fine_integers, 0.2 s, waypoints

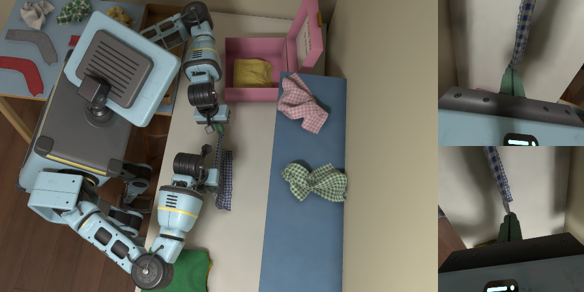R 470 -110 991, 28 8 -96, 96 0 28, 2. L 470 109 980, 29 -6 -95, -96 1 -30, 2. Base. Camera 578 -639 2399, -7 43 -90, 99 13 -1
46991,-10983,99092,20863,21099,3864,164,47003,10910,98011,-20621,21093,-3803,179,0,0,0

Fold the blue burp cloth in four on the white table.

49751,-11038,100879,20638,20903,4189,19,49765,10956,99898,-20408,20896,-4140,0,-9,3,0
